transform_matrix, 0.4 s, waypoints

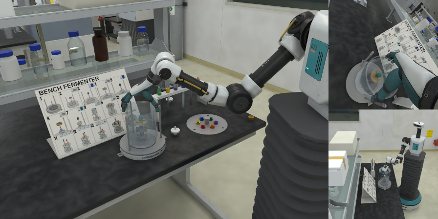R 610 -254 183, 0 1 -100, 99 -16 0, 96, tips 16 -22 117, 21 117 118, 4 117 120, -13 114 118, -28 108 100. Base. Camera 567 758 710, -5 -88 -46, -100 7 -4
matrix: 0.164 0.986 0.001 0.610 0.986 -0.164 0.005 -0.254 0.005 0.000 -1.000 0.183; gripper: 0.096; thumb: 0.016 -0.022 0.117; index: 0.021 0.117 0.118; middle: 0.004 0.117 0.120; ring: -0.013 0.114 0.118; little: -0.028 0.108 0.100
base: 0.000 0.000 0.000

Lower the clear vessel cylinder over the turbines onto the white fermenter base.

matrix: 0.171 0.985 0.003 0.610 0.985 -0.171 0.005 -0.254 0.005 0.002 -1.000 0.171; thumb: 0.012 -0.012 0.120; index: 0.020 0.107 0.122; middle: 0.006 0.107 0.122; ring: -0.012 0.105 0.121
